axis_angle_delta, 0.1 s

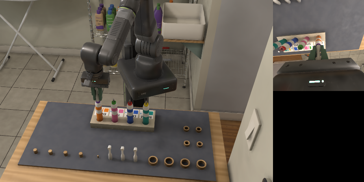R 322 -341 174, 0 0 -100, -43 -90 0, 14. Base. Camera 1273 -495 1026, -72 25 -65, 33 94 0

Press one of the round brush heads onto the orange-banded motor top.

position: 0.0 0.0 0.0; rotation: 1.00 0.00 0.04 0.2; gripper: 3.4
base: 0.0 0.0 0.0
